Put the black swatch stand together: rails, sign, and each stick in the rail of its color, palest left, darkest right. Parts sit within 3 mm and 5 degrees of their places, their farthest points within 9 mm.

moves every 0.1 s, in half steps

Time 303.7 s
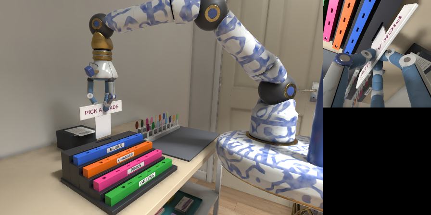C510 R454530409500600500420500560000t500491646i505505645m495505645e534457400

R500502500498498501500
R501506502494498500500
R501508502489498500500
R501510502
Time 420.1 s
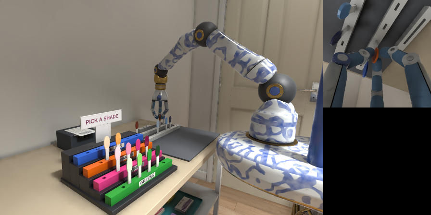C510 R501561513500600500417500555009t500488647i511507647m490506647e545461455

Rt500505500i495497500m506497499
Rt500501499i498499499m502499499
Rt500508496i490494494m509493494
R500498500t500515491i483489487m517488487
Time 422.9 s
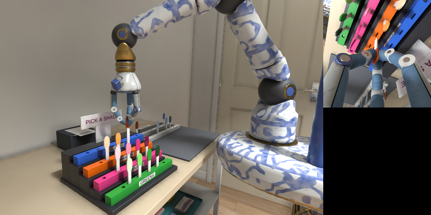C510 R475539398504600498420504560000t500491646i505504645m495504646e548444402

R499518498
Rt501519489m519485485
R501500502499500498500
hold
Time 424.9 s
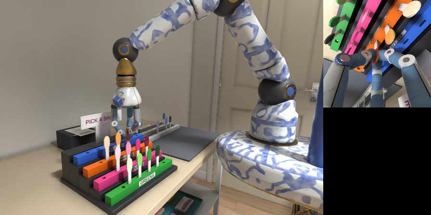C510 R475549398502600501418501557000t500491646i505504645m494503646e545446400

R500500500
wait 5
R500498500t500511494i488493492m510491493
Rt500501499i499499499m501499499
Rt500499500i501500500m499500500
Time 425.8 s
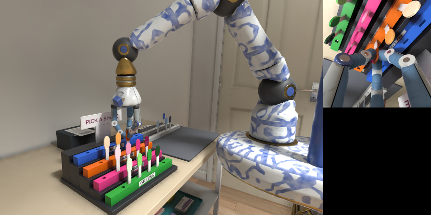C510 R475548398502600501418501557001t500490646i505505645m494504646e545446400

Rt500499500i501501500m499501500
Rt500499500i501501500m498501500
R500496500t500498499i502501499
R500486500t500492500i508503500m492504500
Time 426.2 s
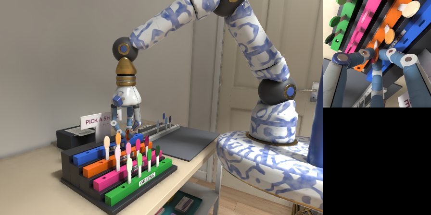C510 R475548398502600501418501557006t500487646i508506645m491505646e545446400

R500472500t500486500i513506501m487507500
R501450502i513506501m487507500
R500430506t500493500i509505501
R500422522
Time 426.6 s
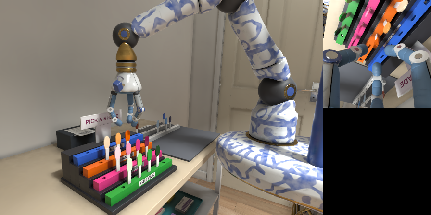C510 R475536398502600501418501557034t500474646i521512646m479512646e549444401

R498426541
R496446570
R494470598i501500500
R493492618501498502500
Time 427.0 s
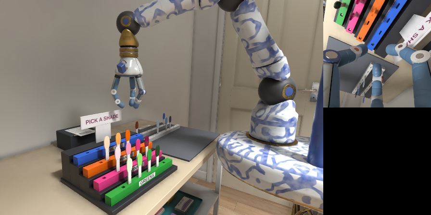C510 R475527415502600500418501557036t500474646i522513646m478513646e552441407

R492508625
R492520627
R492528627
R492536625501498502500
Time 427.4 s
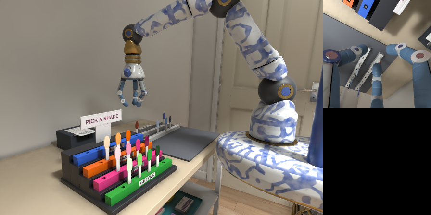C510 R474531442501600500418501557036t500474646i522513646m478513646e548443416

R493540622
R494546620
R494552614501500502500
R494560590
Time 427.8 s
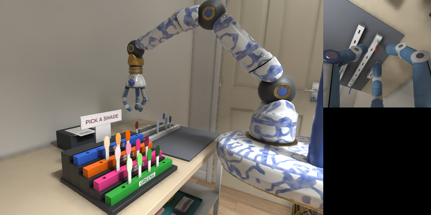C510 R474542466501600500417501556036t500474646i522513646m478513646e542450428

R496564563501498502500
R499554530
R500540511
R500520500
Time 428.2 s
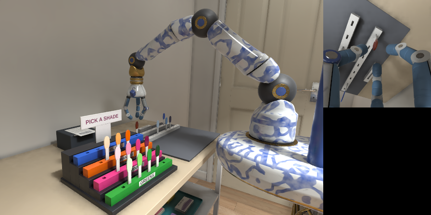C510 R474552472500600500416500555036t500474646i522513646m478513646e538456434

hold
hold
hold
R499512498t500502500i498499500m502499500
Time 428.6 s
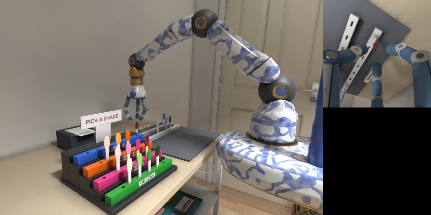C510 R474552472500600500417500555036t500474646i522513646m478513646e538456434

R501526497t500505500i496498500m504498500
R501534497
R500532500t500505500i496498500m504498500
R500526500t500505500i496498500m504498500
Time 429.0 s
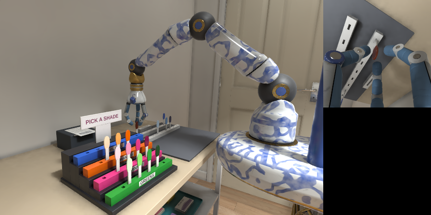C510 R474559472500600500416500555026t500479646i518511646m482511646e536458434

R500516500i496498500m504498500
R502506499t500505500i496498500m504498500
Rt500505500i496497500m504498500
Ri496497500m504497500
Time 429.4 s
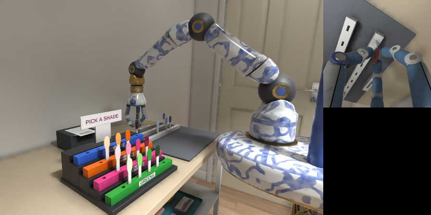C510 R474561472500600500416500555015t500485646i514508647m486508647e535459434

Rt500505500i496497500m504497500
Rt500505500i495498500m504497500
Ri495498500m504498500
Rt500501500i495497500m505498500
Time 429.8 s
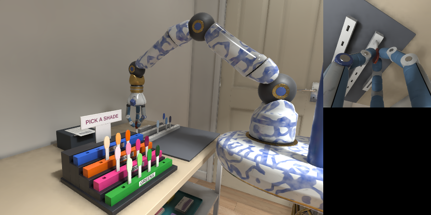C510 R474561472500600500416500555006t500489647i509506647m490506647e535459434

R500498500t500504498i495496497m505497497
R500488500t500511494i488491491m513492491
R500472500t500519489i481488484m519487485
R500450496t500520488i481487484m518487485
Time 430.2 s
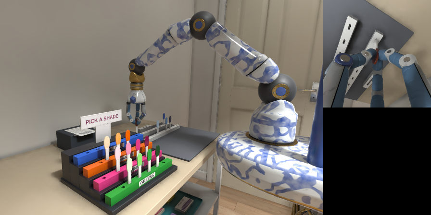C510 R474557472500600500417500555000t500491646i506504645m494504645e536458434

R503432486
R506426459i483487486
R511430432499502498500m517487487
R514442407499504496500
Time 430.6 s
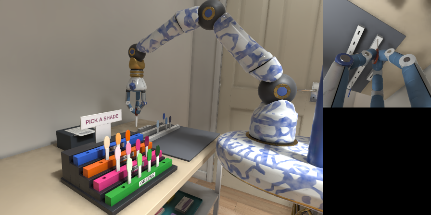C510 R475542461500600500417500556000t500491646i505504645m494504644e542450429

R516454391e534462442
R519464381497502497500e532468443
R520472377497504497500t500519488i483486486m516486487
R518480378499504496500
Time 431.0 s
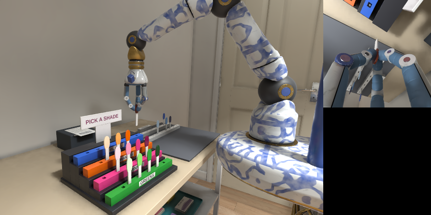C510 R478535436501600499419502558000t500491646i505504645m494504645e549443417

R518486378499504496500
R519494381497504497500
R518502389497502497500i484485487m515485487
R512520414497502497500
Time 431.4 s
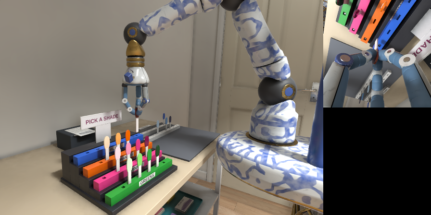C510 R480534412503600498420504560000t500491646i505504645m494504645e553440408

R507534440
R503538469
R502532489
R502518499
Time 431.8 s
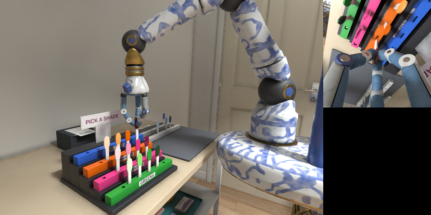C510 R481542406504600497420505560000t500491646i505504645m494504645e551442405

R501506502
hold
Ri485485487m514485488
hold
R497502499
R497506497
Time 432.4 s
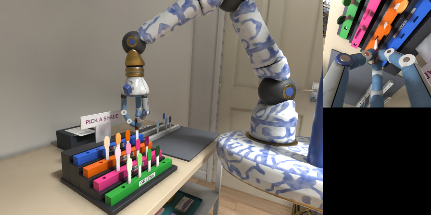C510 R481542406504600497420505560000t500491646i505504645m494504645e551442405

R497510497
R499512498
R500512500t500520487i486485487m513485488
R501512502
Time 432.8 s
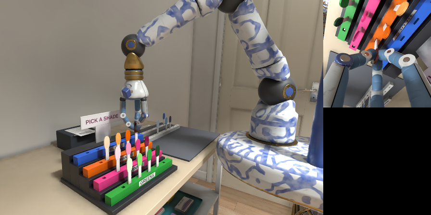C510 R480545405504600497420505560000t500491646i505504645m494504645e550443405

R501510502
R502510499
R502512499501502504500i487485488m512484489
R502512499500502506500
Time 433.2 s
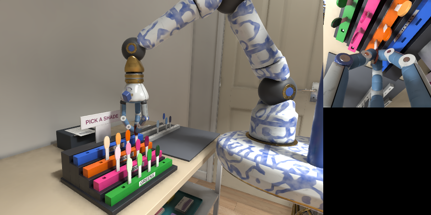C510 R481547406503600497420504560000t500491646i506504645m494504645e549443405

R502510499
R502508499
R500506500
R500500500
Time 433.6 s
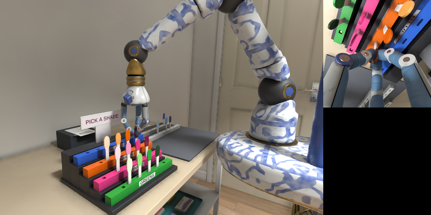C510 R481549405501600497420502561000t500490646i506503645m494503645e550443405

Rt500521487i488484488
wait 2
Ri488484489m511484490
hold
Rt500520487i488487489m511486490
Rt500510495i494493496m505493496
R500498500t500499500i500500499m500500499
Ri501500500m499500500
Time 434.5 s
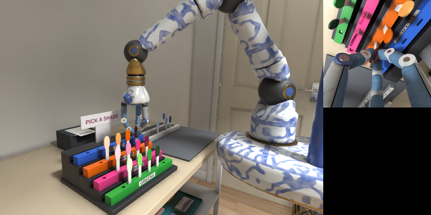C510 R481548405501600497421502561002t500489647i507504645m493504645e550443405

Rt500499500i501501500m499501500
Rt500499500i502501500m498501500
Rt500498500i503501500m497501500
R501492502t500491499i511505500m490505500
R501480502t500486499i514508501m486507501
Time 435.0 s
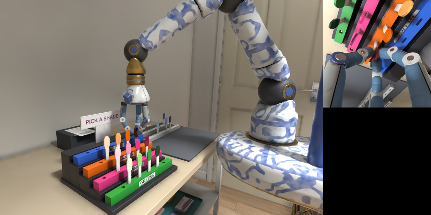C510 R481547406501600497421502561015t500483646i513507645m488507645e550443405

R501464502t500489500i512507501
R501452502
R505452518m497502501
R509464541502498499500
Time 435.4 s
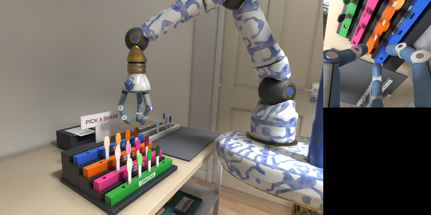C510 R482538408501600497420502560035t500474647i522513646m478512646e554440406

R514480572
R518490598500498500500
R522500616500498500500
R525506621503496501500
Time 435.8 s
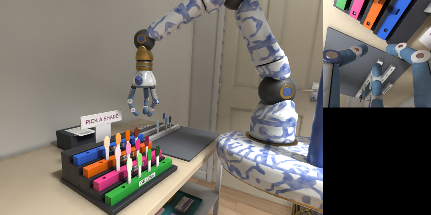C510 R486537429501600498419502559036t500474647i522513646m478513647e557438412

R523510622
R523514624502498499500
R523516624502498499500
R525518621503496501500
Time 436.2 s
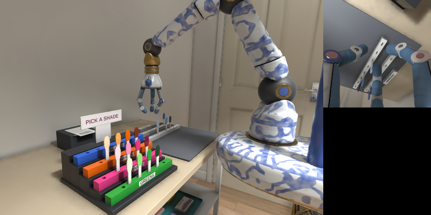C510 R492540454501600498418501557036t500474647i522513646m478513647e556439421

R524522619
R522526616503498501500
R518532598504498500500
R514538572
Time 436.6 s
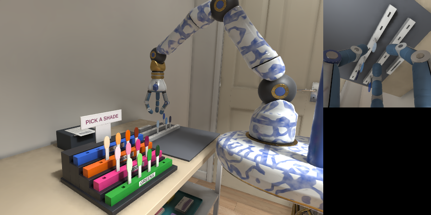C510 R498546477500600500417500556036t500474647i522513646m478513647e553442431

R507538542
R504534516
R501522502
hold
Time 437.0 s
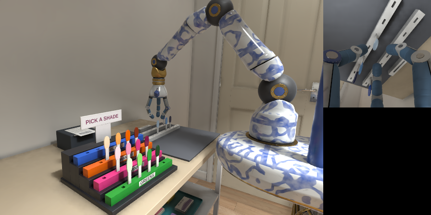C510 R499552480500600500417500556036t500474647i522513646m478513647e551445435

hold
hold
R499514498500498500500t500503500i497499500m503498500
R499528498t500505500i496498500m505497500
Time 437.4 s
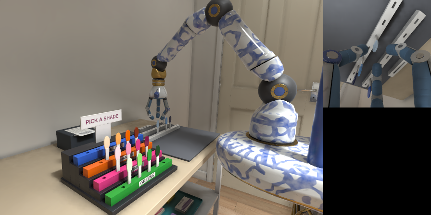C510 R498554480500600500417500555033t500475647i521513646m479512647e550446435

R499534498t500505500
R501532497t500505500i496497500m505497500
R501526497t500505500i496497500m505497500
R500516500t500505500i496497500m505497500
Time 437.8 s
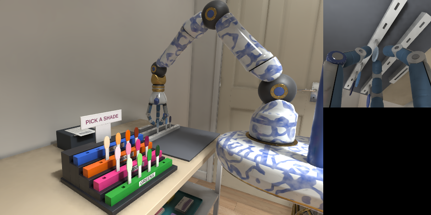C510 R498560480500600500416500555021t500482647i517509647m485509647e548448436

R500508500t500505500i496498500m505497500
Rt500505500i496498500m505497500
Rt500505500i496498500m505497500
Rt500505500i496498500m505497500
